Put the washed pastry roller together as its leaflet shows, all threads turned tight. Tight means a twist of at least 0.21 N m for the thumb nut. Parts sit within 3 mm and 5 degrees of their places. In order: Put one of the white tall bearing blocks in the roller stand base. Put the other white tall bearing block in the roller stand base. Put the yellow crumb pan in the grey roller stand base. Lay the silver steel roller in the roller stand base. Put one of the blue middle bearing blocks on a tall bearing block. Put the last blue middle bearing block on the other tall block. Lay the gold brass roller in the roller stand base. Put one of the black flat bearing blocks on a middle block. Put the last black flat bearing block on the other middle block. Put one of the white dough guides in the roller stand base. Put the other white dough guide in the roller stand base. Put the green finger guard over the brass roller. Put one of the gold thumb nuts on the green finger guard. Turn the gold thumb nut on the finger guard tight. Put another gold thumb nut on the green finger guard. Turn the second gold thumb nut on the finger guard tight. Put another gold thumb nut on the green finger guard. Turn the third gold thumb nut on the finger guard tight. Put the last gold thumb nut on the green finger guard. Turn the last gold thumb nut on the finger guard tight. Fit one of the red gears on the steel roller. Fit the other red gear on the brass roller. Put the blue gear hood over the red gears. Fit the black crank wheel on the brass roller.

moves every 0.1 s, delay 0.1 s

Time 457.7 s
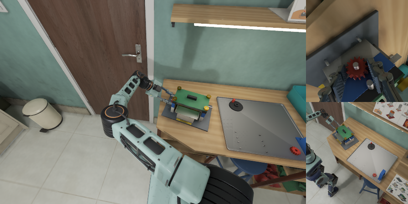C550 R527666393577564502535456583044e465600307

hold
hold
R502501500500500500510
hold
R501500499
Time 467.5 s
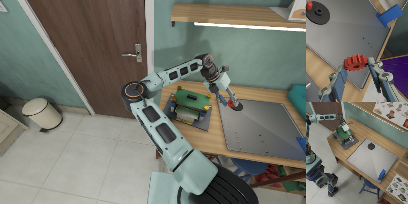C550 R597633359566571476549435442044e481590323

R445497528518516493500e484516486
R446497528517516494500e487514487
R447500527518516494500e491510491
R447502527518516494500e493511492
R446502527518516495500e497510496
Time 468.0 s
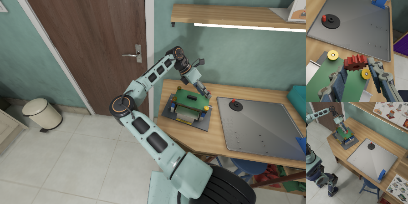C550 R567632374569570480519456412044e472597315

R446504527519517495500e500508499
R448508527519516495500e502505502
R446511527519516495500e505505505
R448517526519516495500
R453523524519516495500
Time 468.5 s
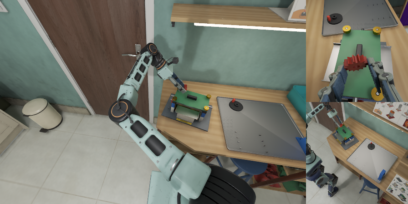C550 R537635388570569484487490401044e472602314

R464528519517514497500
R473530514515512498500e508502506
R483525508511508498500
R492517504507505499500
R498509502
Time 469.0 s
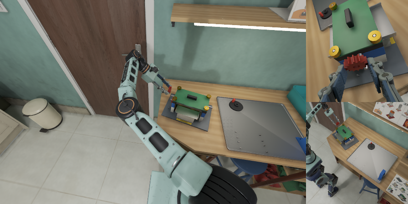C550 R519648397572568487464520409044e477603318

R500503501
hold
hold
R500504500
R501509499
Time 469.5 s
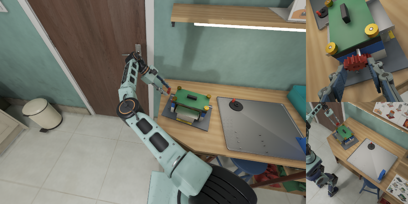C550 R519650397571569487462523410044e477604318

R502516499
R503518498
R505513497
R506506497501500501500
R506502497
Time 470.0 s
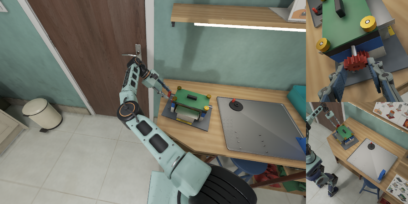C550 R520658396571569487462523410044e477608317

R506501498
R504500498
hold
hold
R501500500
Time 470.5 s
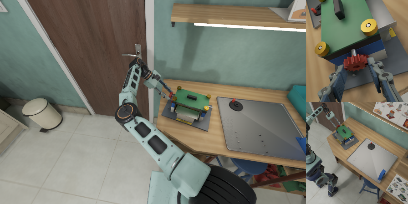C550 R523658395571570488462523410044e475609316

R501500500
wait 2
R501500499
R503500498
R506500497
R507500497
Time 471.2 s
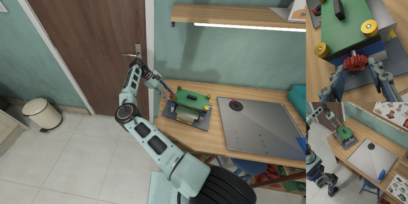C550 R523658395571570488462523410044e475609315

R508500497
R510500496499500499500
R507500497
R502500499
hold
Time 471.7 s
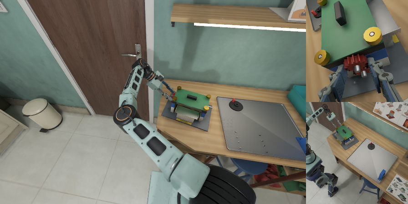C550 R527658393571569488462522410044e473610314

hold
R501500500500500500510
hold
R500500500
hold
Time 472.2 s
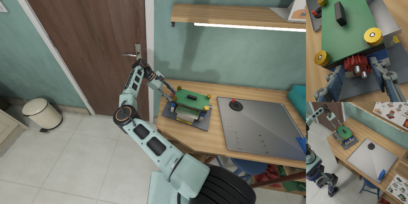C550 R528658393571569488463523410054e473610314

R499499500e501503500
R497497501
R494493501
R489485501
R489475500500499501500
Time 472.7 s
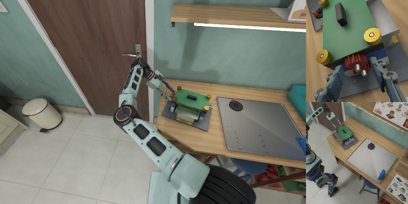C550 R526656393571569488462522410054e474610314

R494466497499499502500
R506462491499499502524e491483495
R521462486499499502500e490487492
R534466482498498503500e491488492
R544473479498498503500e494491495
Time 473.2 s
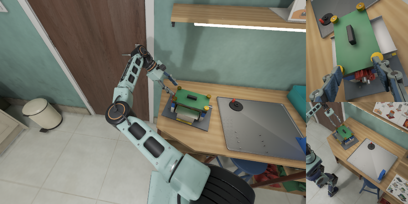C550 R529637389569572489464520409070e469601312

R549480477499498502500e496494497
R551484477499498501500e499493500
R552487478498499501500e503491504
R554490477498499502500e507493508
R555492477498498502500
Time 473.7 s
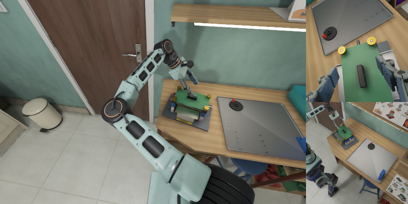C550 R557626377565575489466515407078e468595311

R555493477499498502500
R555495477499498501500e514490514
R553495478499498501500e519490517
R554496478499498502500e521487518
R555497478499498502500e526484520
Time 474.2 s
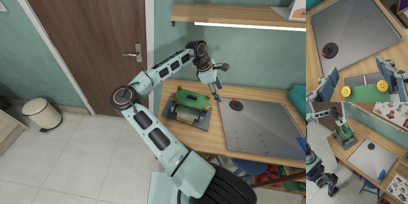C550 R587622365562578490469512405078e475588318

R555498479499498502500e529483520
R555500478499498502500e533483520
R555499478499498502500e537484520
R554500479499497502500e538485518
R554501479499497501500e544485517
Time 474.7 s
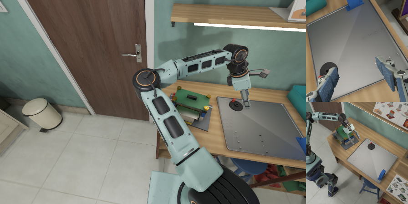C550 R618622352558581490473508404078e493579329

R554502479499498502500e547485515
R555503479500498502500e549484512
R555503479500498502500e551486509
R554504480499497502500e552489506
R554505480500497502500e554492503
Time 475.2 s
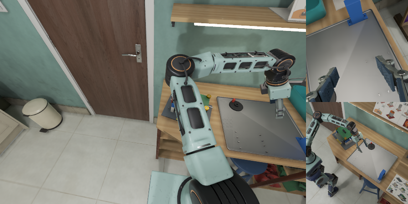C550 R648624341554583490476504403078e520571337

R555506479500498502500e556495500
R555507480500498501500e557495496
R554509481500497501500e556499493
R555511480500497502500e558503489
R555514480500497502500e558506485
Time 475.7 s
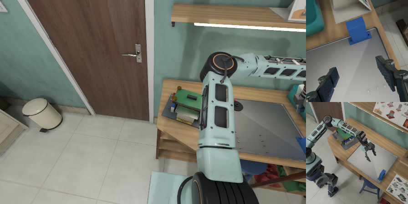C550 R678628329551586491480502402078e551568337

R554517481500497502500e557509481
R548519484500497501500e551513481
R541522487500498501500
R529521492500498501500
R518516495
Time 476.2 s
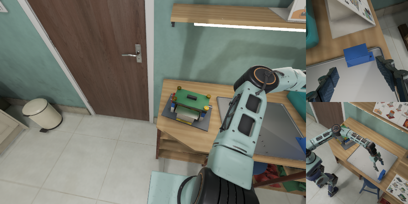C550 R704638319547588492484499401078e581574327

R509510498
hold
hold
hold
hold
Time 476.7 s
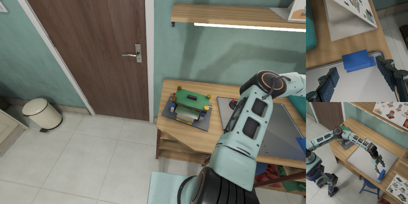C550 R707642318547588493485500401078e586576324

R502503501
R504507501
R506513500
R508518499500499500500
R510519499
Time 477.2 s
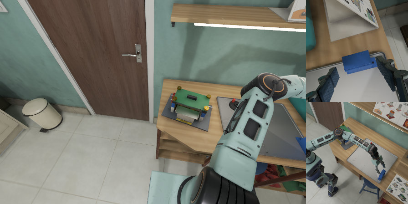C550 R709646319547588493485499401078e588578323

R510518499
R508516499e510513495
R506513499e505512497
R504508499
R504504500
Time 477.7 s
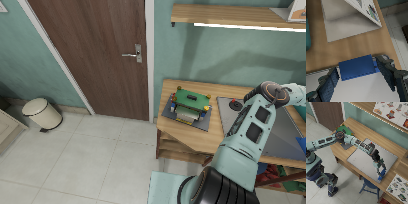C550 R714655318547588493486499401078e593585320

hold
R500501499
R499500500500500500473
hold
hold
